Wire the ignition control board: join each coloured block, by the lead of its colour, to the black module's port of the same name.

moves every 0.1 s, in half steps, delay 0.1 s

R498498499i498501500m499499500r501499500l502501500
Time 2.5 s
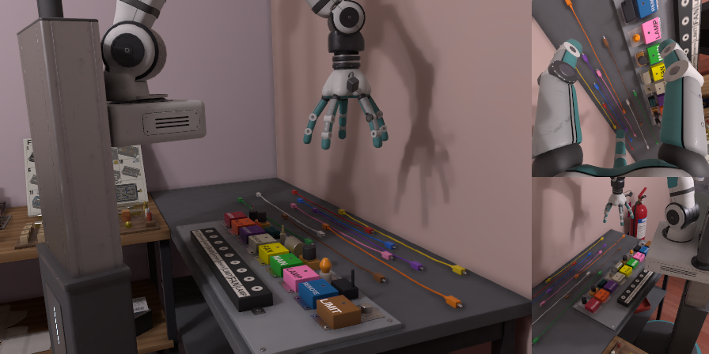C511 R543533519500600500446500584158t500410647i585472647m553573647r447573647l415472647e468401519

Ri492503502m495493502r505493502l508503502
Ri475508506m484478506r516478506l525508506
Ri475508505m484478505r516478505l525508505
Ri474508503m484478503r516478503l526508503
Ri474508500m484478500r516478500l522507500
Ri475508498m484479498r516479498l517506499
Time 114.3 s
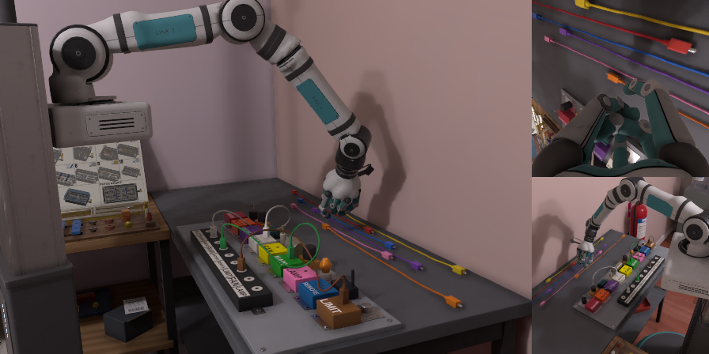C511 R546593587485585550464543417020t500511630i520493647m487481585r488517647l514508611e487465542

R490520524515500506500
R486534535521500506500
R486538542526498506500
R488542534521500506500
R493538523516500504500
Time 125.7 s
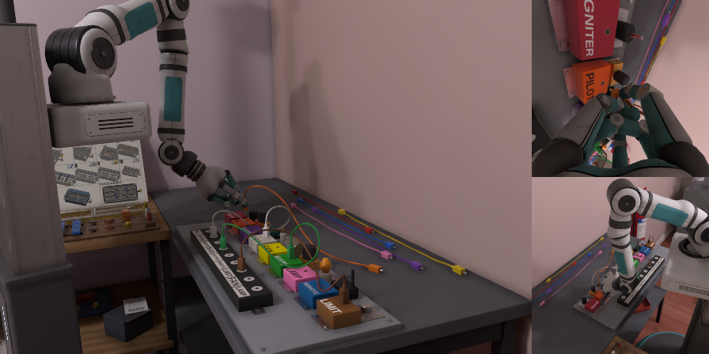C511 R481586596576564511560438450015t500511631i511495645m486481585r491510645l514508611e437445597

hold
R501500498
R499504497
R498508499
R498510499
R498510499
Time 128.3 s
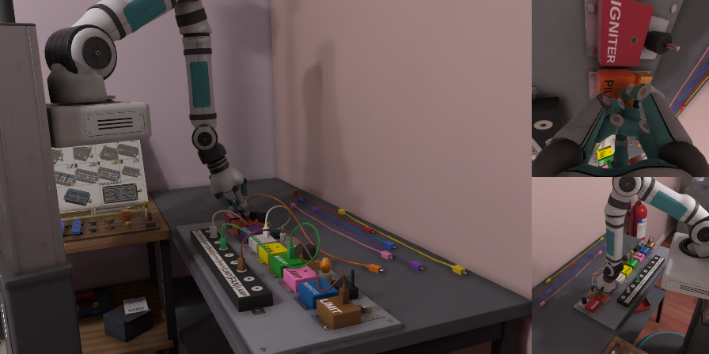C511 R480595596536593505583470453018t500513628i512497645m486482585r493514646l514509611e450436583

R501498498500500494500
hold
R501500498
hold
hold
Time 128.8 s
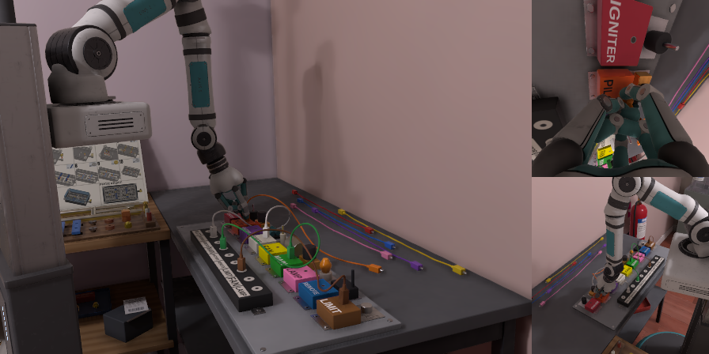C511 R480595596538592505582469453017t500512629i511496645m486482585r492513646l514508611e449436584

R504502500
R508502501
R506498500
R503496499
hold
hold
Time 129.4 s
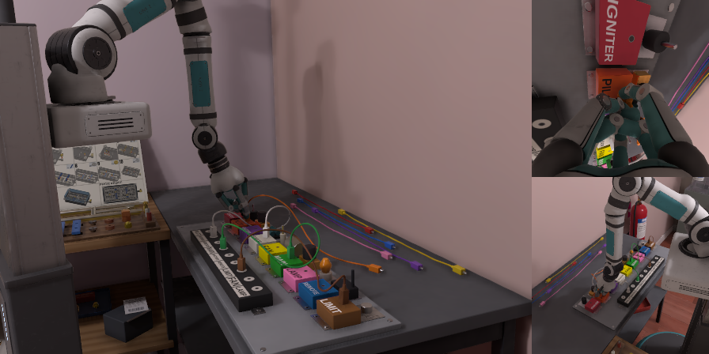C511 R481594596538593505582469453016t500512630i511495645m486482585r492512646l514508611e450435583

Ri507498500r496505500
Ri510497500r494509500
Ri510497500r494509500
Rt500507492i509497500
Ri502500501r499500501
Ri499501502r501497501
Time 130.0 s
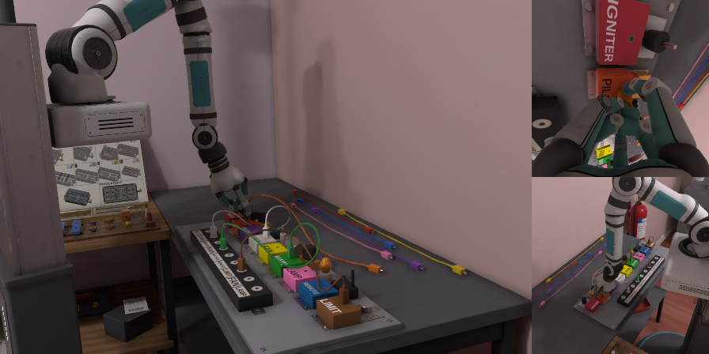C511 R481594596538593505583469453023t500512630i521492645m486481585r486520646l514508611e450435583

Ri497502502r502496501
Rt500506493
hold
hold
R494484498
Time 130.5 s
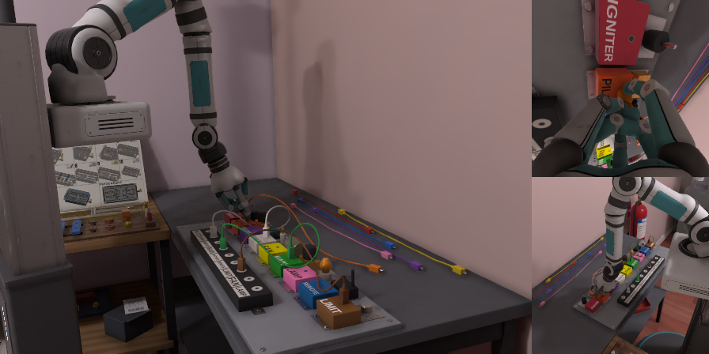C511 R481594596538593505583469453020t500511630i519493647m486481585r488517647l514508611e450435583

R488466497503498499500
R480444496503494497500
R480426492503490497500
R493406484505482498500
R516400472503474499500
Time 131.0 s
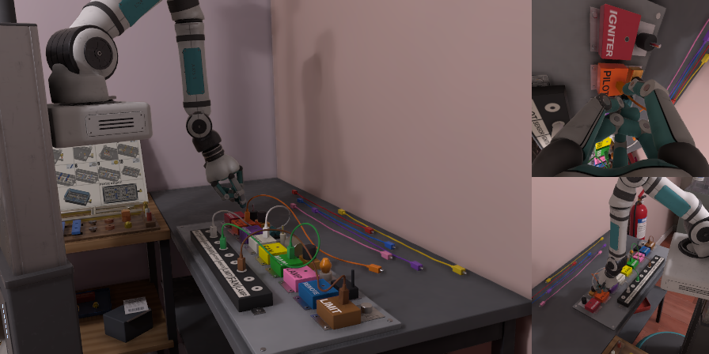C511 R478583595539592508584469456020t500511631i519493647m486481585r488517647l514508611e444425578

R549424447497462503500t500507492
R575456425490454504500
R581478421483454504500
R573488430482454501500
R569492435480450501500
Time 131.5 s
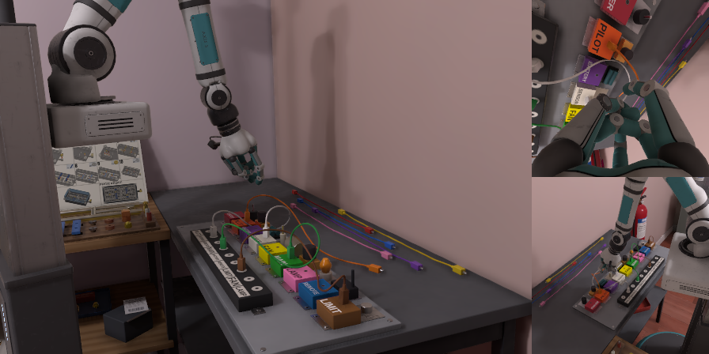C511 R491566581532593516595469489020t500511631i519493647m486481585r488517647l514508611e446411555

R571494429474446500500t500507493
R572496428470444499500
R571498429468442498500t500507492
R571496431468444498500
R567496434466444499500
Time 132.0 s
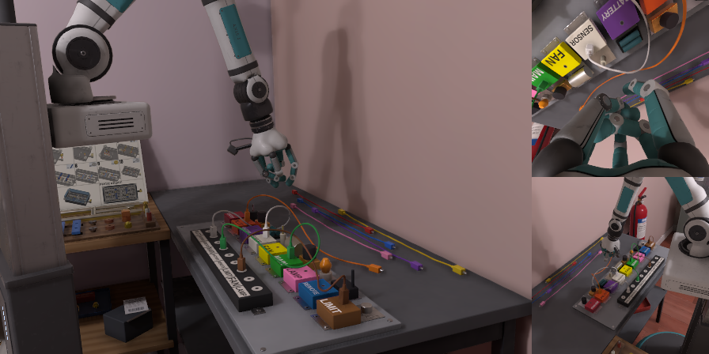C511 R510566564526596508587473542020t500511632i519493647m486481585r488517647l514508611e454413544

R563498439464446499500
R561500445462446498500
R558502448461448500500
R558504448461448501500t500507492
R557508449458448503500
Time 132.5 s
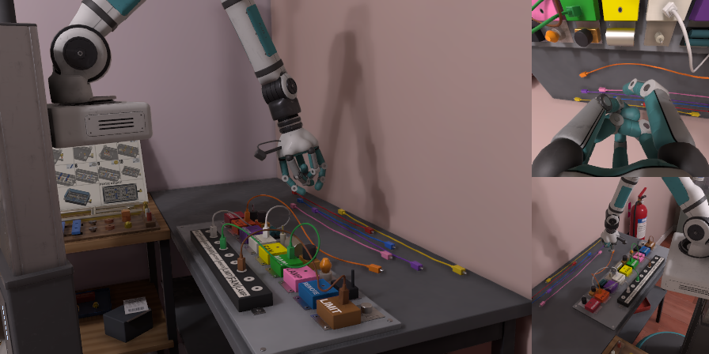C511 R527566548527596489553495585020t500511631i519493647m486481585r488517647l514508611e461418541

R555512449458450503500
R555526449458452503500
R557550449459456505500
R550570455465464507500
R533578470478480506500
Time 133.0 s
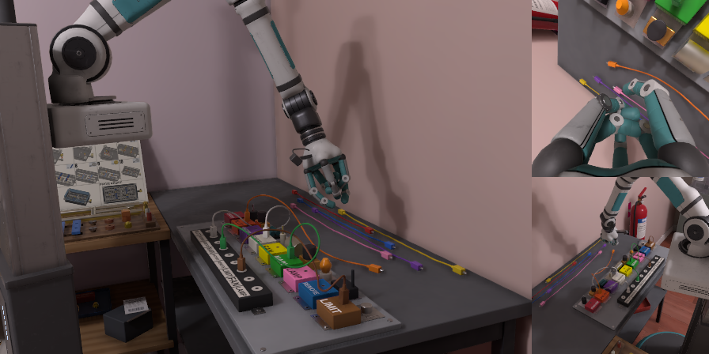C511 R543573533532589467511531594020t500511631i519493647m486481585r488517647l514508611e471430541

R516570483490492503500t500507492
R509554488497498501500
R506532491
R501514496500502500500
hold
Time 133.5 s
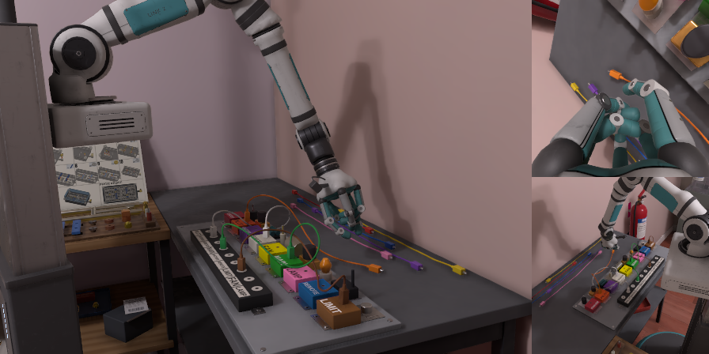C511 R549589527532586461500541591020t500511631i519493647m486481585r488517647l514508611e480445541

hold
Rt500507492
hold
hold
R497498501
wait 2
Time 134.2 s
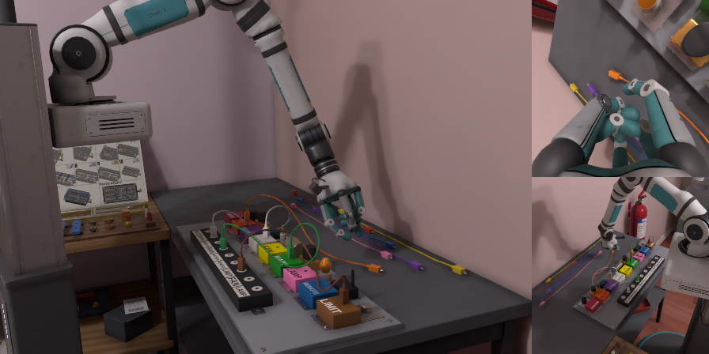C511 R548589527532586461501541591020t500511631i519493647m486481585r488517647l514508611e481446542

hold
R504512489493498495500t500507492
R513528477487498488500
R522544466481498484500
R529552460478498480500
R525554465481496482500
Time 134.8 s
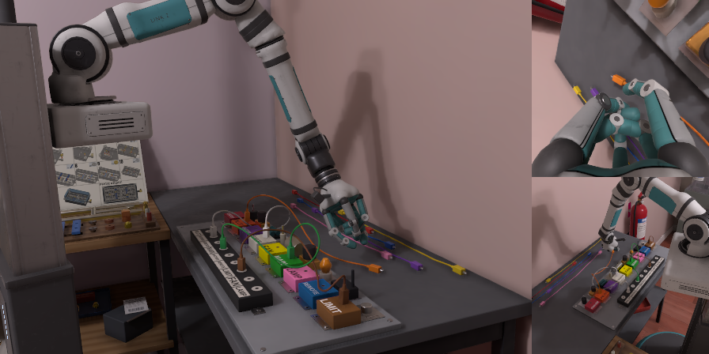C511 R552595523538580454503549587020t500511631i519493647m486481585r488517647l514508611e483453542

R517546474488498487500
R510532485t500507492
R505518493
R501506498
R498500499
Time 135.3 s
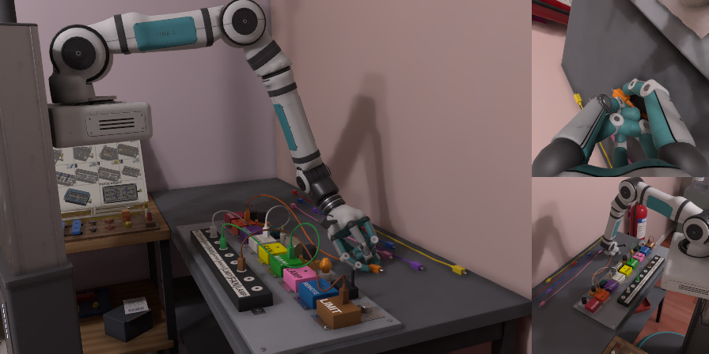C511 R557605517546572447507556582020t500511631i519493647m486481585r488517647l514508611e487467542

hold
Ri501501500r500501500
Ri490504500r501499500
Rt500507492i483507492r510487494
hold
Ri489504492
